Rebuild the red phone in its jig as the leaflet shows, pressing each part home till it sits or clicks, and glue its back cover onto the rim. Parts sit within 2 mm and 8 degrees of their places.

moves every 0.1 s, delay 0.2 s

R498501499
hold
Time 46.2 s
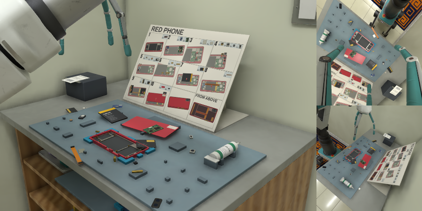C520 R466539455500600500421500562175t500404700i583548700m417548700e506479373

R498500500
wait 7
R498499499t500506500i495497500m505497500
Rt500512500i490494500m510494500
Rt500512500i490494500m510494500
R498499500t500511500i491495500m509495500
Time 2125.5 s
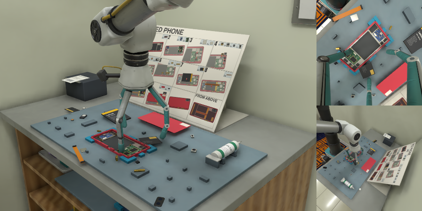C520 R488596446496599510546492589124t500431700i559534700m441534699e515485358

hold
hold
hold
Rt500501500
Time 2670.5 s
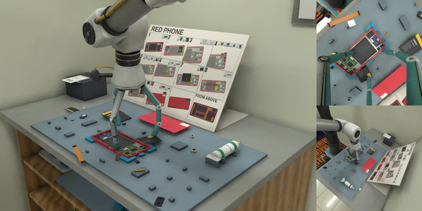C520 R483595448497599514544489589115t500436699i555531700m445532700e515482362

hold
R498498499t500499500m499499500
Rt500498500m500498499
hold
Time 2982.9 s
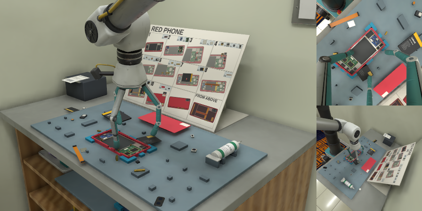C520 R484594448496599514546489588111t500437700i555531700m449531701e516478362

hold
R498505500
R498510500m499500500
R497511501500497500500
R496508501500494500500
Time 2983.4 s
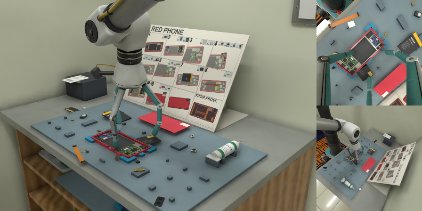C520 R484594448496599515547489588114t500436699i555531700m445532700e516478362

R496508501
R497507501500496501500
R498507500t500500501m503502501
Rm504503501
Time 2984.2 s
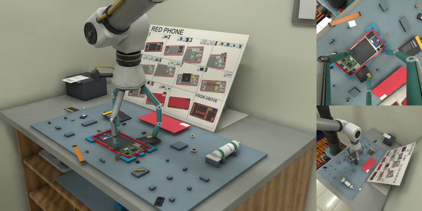C520 R483595449496599514542489590116t500436700i555531700m442532699e516479364

hold
Rm505501502
hold
Rt500501500
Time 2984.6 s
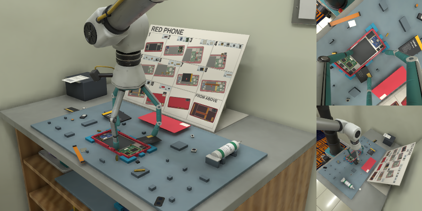C520 R483595449496599514542489590116t500435700i555531700m443533699e516479364

Rm505500501
hold
Rt500502501m505499501
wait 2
R498507498m504498501
R500502498501502501500
R501497497501505501500e501497496
R500496497501505501500t500502500m504497501
Rm501497501
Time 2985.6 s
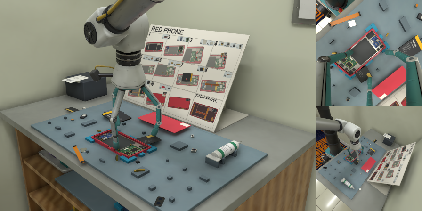C520 R483595449496599514542489590116t500436700i555531700m445534699e516479364

Rt500499500m498499500
Rm497500499
R499500500m497501499
Rt500499499
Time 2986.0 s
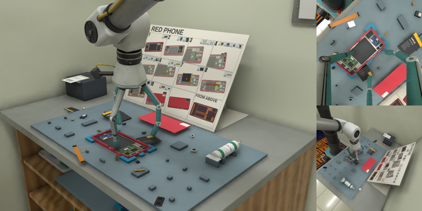C520 R484594448496599515546489588112t500437700i555531700m447531700e516478362

R499503500
R498508500
R497510500500499500500
R496509501500496500500
R496507501500494500500
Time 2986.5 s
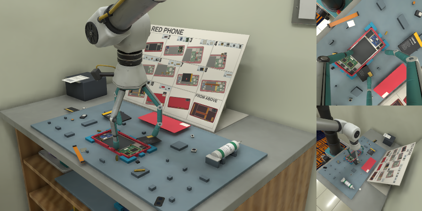C520 R484595448496599515546489588115t500436699i555531700m445532699e516478362

Rt500501501
R498507500500497501500m502502501
hold
Rm504503501
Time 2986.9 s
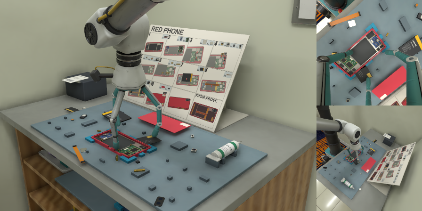C520 R483596449496599514542489590116t500435699i555531700m442530699e516479364

hold
Rm504502502
Rm504502502
Rm504502502
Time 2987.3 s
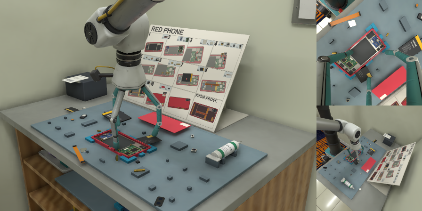C520 R483595449496599514542489590116t500435700i555531700m443532699e516479364

Rm504502501
Rt500502500m504502501
Rm504501501
Rm504501501
Rt500502501
Rm504500501
hold
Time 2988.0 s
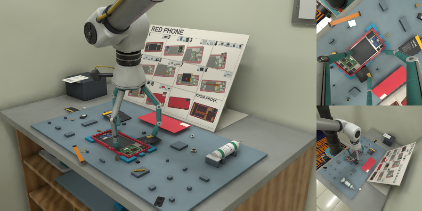C520 R483595449496599514542489590116t500435699i555531700m444533699e516479364

hold
Rm504499502
R499505498501501501500
R500499498501504501500
R500496497501505501500t500503500m504498501
hold
Rt500499500m500498500
R498499499t500498500m498500499
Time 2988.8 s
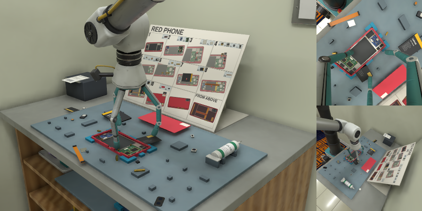C520 R484595448496599514545489589113t500437700i555531700m448533701e516479363

Rm497500499
hold
R499501500
R499505499m499500500
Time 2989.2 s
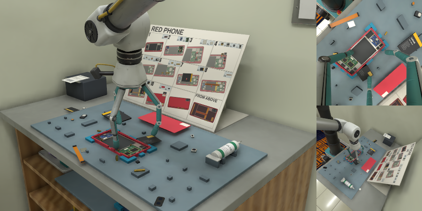C520 R484594448496599515546489588114t500436700i555531700m446532700e516478362

R498509499
R497510500500497500500
R496508501500495500500e499500510
R496508501500495501500m500501500
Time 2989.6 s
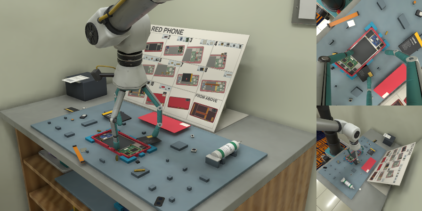C520 R484595448496599515546489588114t500436700i555531700m445531700e516479362

hold
R498507500500498501500m503502501
Rm503503501
Rm504503501
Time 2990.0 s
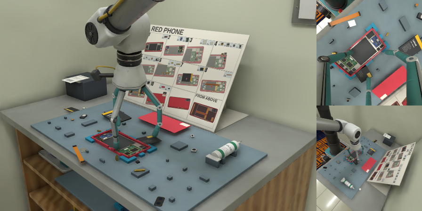C520 R483596449495599514542489590116t500436699i555531700m442530699e516478364

hold
Rm504503501
Rm504502502
R498507499501499501500m504502502
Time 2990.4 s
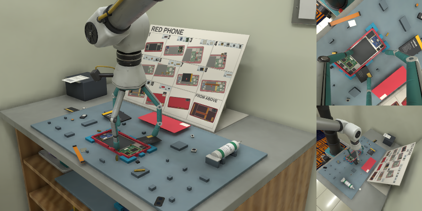C520 R483595449496599513542490590116t500436699i555531700m443532699e516478365

Rm504501502
Rm505501501
hold
hold
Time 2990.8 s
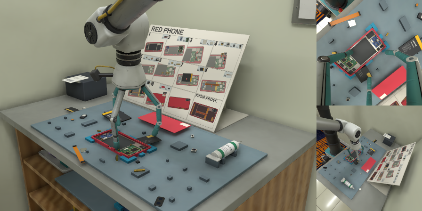C520 R483595449496599513542489590116t500435699i555531700m444533699e516478365

hold
Rm504500501
Rt500502500
Rm503499501
R498507498
R499502498501502501500m503498502
R500497497501505501500
R500496497501505501500t500502501
R499496497m501497500
Rt500499500m499498499
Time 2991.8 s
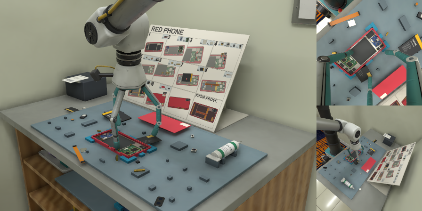C520 R484595449496599514544489589114t500436699i555531700m447534701e516478364

Rm497500499
Rm497501499
hold
R498503500
